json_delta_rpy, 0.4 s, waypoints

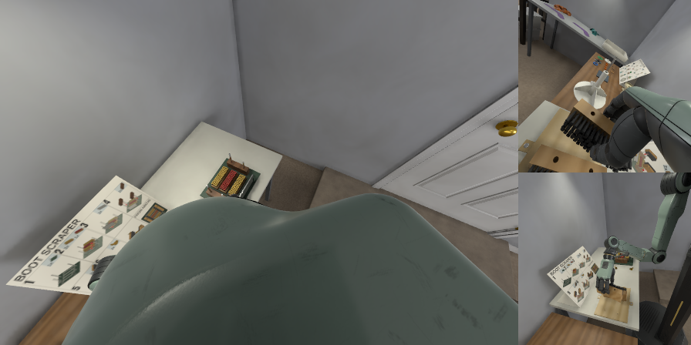R 200 408 154, -5 2 -100, -34 94 3, 50, tips 20 19 149, 27 89 150, 5 88 149, -16 86 145. Base. Camera 83 -35 890, 39 -26 -89, -55 -83 0

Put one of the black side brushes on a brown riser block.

{"arm": {"position": {"x": 86.0, "y": -76.7, "z": 29.8}, "rotation": {"roll": -1.2, "pitch": -0.7, "yaw": -27.0}, "grip": 0.30, "thumb": {"thumb_x": 0.2, "thumb_y": 37.1, "thumb_z": -9.1}, "index": {"index_x": -0.1, "index_y": -22.0, "index_z": -5.1}, "middle": {"middle_x": 0.4, "middle_y": -10.6, "middle_z": -2.9}, "ring": {"ring_x": 0.3, "ring_y": -5.5, "ring_z": -1.3}}, "base": {"forward": 0.1, "left": 0.0, "turn_left": 0.0}}
